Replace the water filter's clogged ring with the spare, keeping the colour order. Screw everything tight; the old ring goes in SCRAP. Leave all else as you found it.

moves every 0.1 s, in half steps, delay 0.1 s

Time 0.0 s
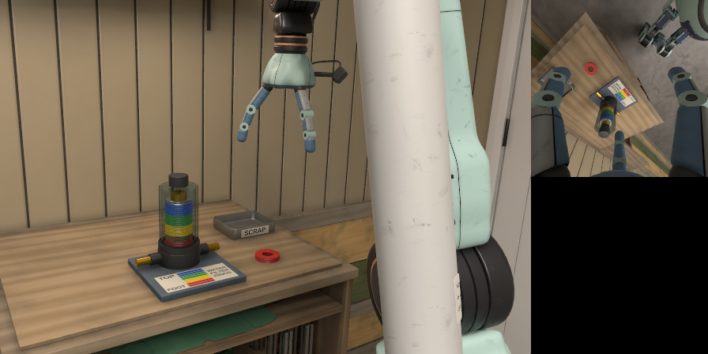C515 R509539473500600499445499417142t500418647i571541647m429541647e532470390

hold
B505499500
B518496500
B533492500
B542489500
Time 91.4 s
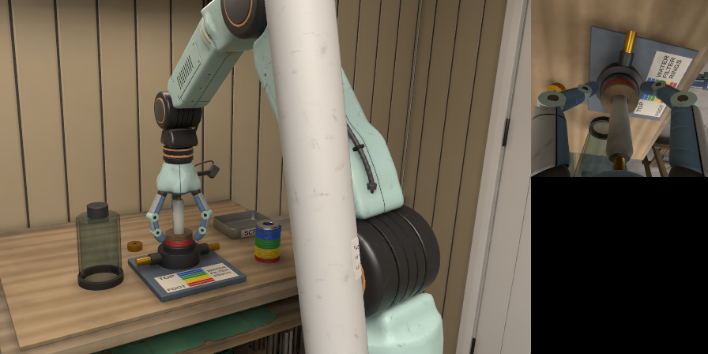C515 R457593491500600500524500403067t500458646i536521646m464521646e498483430

Rt500504500i496498500
Rt500504500i496498500m504498500
Rt500504500i496497500m504498500
Rt500504500m504498500
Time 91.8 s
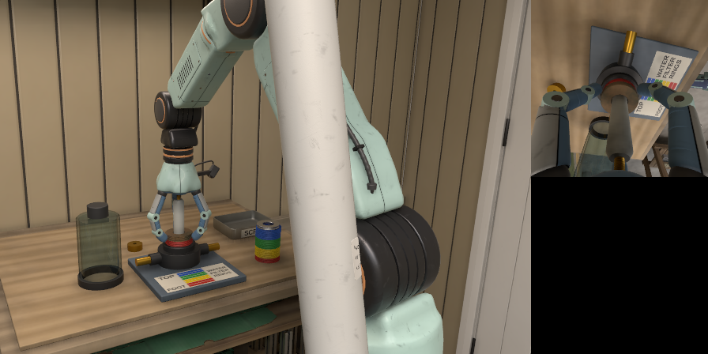C515 R457593491500600500524500403057t500464646i531518646m469518646e498483430

Rt500504500i496498500m504498500
Rt500499500i496498500m503498500
Rt500502499i497498499m503498499
Rt500508498i491494497m509494497
Rt500514496i485491494m515491494
Rt500514496i484491494m516491494
R500490500500502500500
R500470500
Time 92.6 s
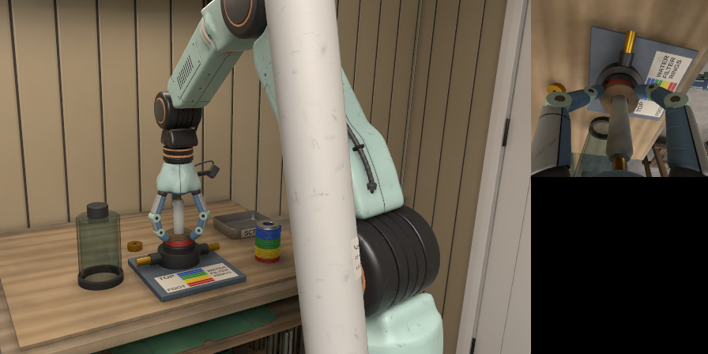C515 R457593491500600500524500403049t500467646i528516646m472516646e498483430

R500442500502502501500i485491494
R500416500502504501500
R501404498500506500500
R501392498500506500500
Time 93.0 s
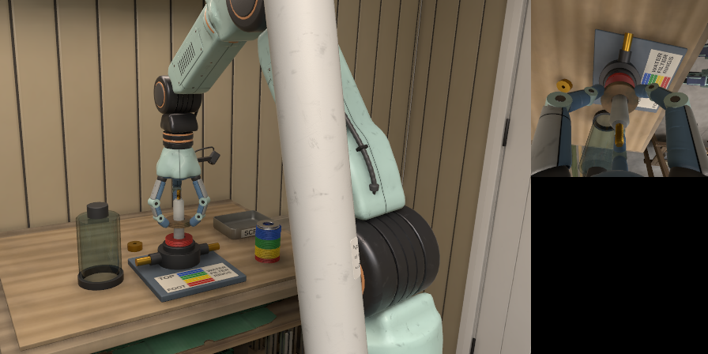C515 R457583491500600500522500402049t500467646i528516646m472517646e501481426

R502386501500506500500
R503390503500506500500
R512422521498510499500
R525460555498518499500
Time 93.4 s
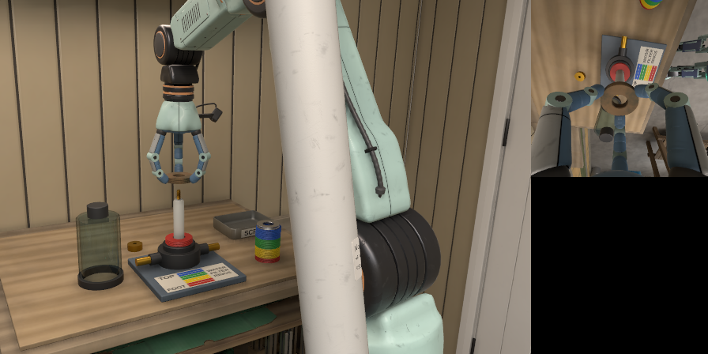C515 R457560491500600501518501402049t500467646i528516646m472517646e505477421

R538488579498524499500
R544498592501526498500
R545500590501524498500
R545502590500522500500
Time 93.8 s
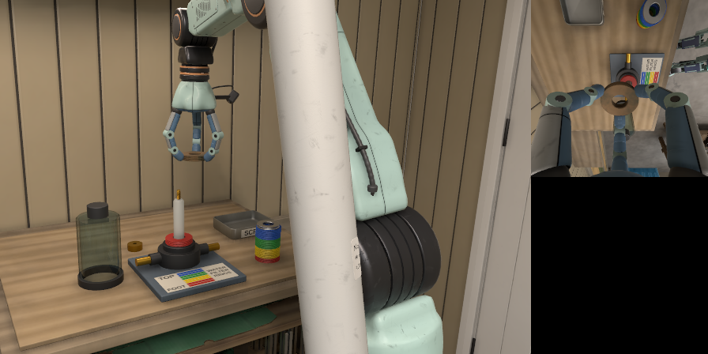C515 R464554506500600500502500400049t500467646i528516646m472517646e504481430

R544502592500522500500m514490494
R546504592502522501500
R545512590503518499500
R543524587503518499500
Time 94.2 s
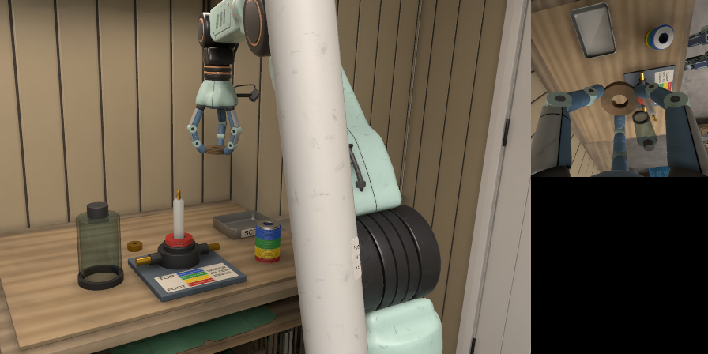C515 R474554526500600500485500401049t500467646i528516646m472516646e505490445

R538542579500516500500
R533560569500514500500
R527576556502512501500
R520588541502512501500
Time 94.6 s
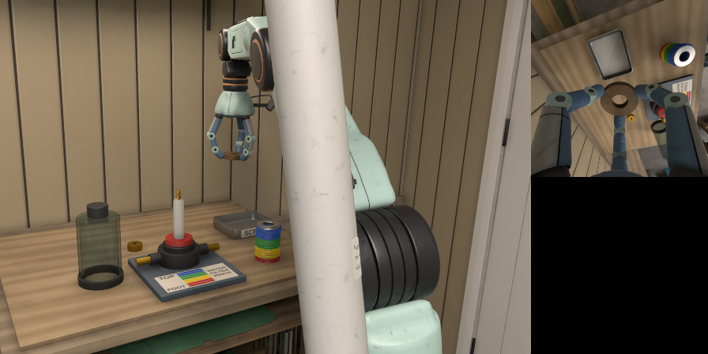C515 R482563543500600499473499404049t500467646i528516646m472516646e507505460

R513594528502510501500
R507590517500508500500
R503576510501506498500
R501556504
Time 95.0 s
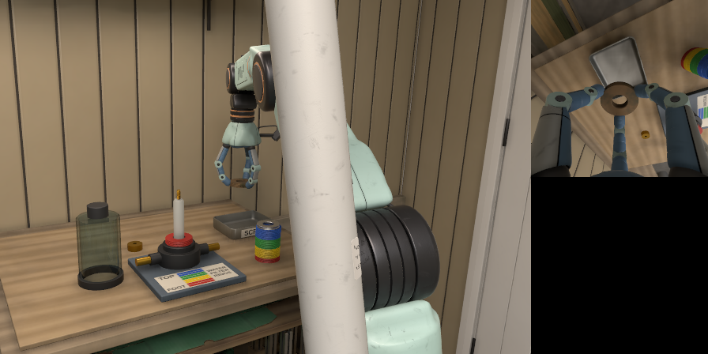C515 R486582550500600499466499406049t500467646i528516646m472516646e507513467

R500530500502502501500
R501514498
R500502500
hold
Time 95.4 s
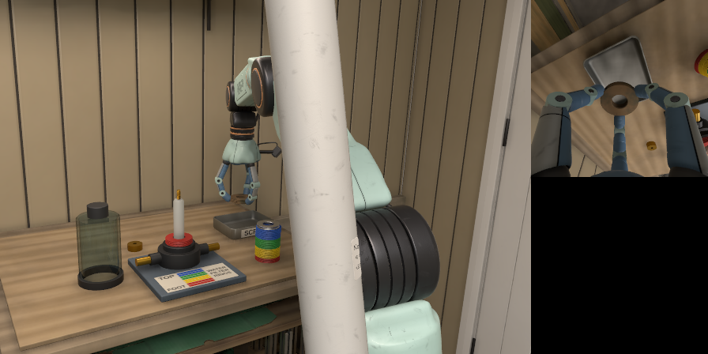C515 R486590551500600500464500407049t500467646i528516646m472516646e507514467

hold
R500500500
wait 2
R501518504
R501536509500502500500
R502552513
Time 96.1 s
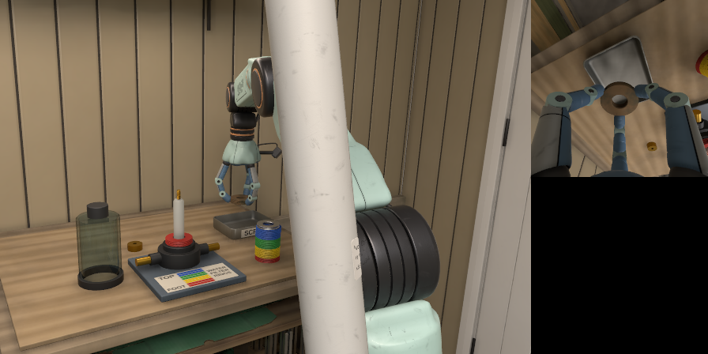C515 R486592551500600500464500407049t500467646i528516646m472516646e507515468

R502558511500504500500
R502552507500504500500
R499540502500504500500
R499530502
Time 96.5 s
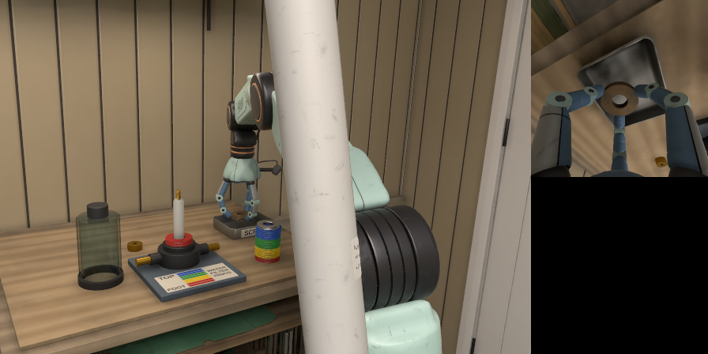C515 R487603553500600500461500408049t500467646i528516646m472516646e506521471

R500522500i486490494
R500510500
hold
R500500500
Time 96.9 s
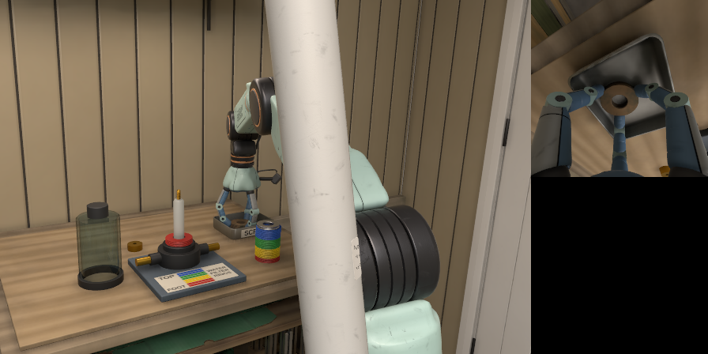C515 R486608553500600500460500408049t500467646i528516646m472516646e506523472

hold
Rt500510497i489493496m511492496
Rt500503499i496497499m504497499
R500498500t500499500i501501500m499501500
R500496500t500497500i503502500m497502500
R500492500t500496500i504502500m496502500
R500482500500498500500
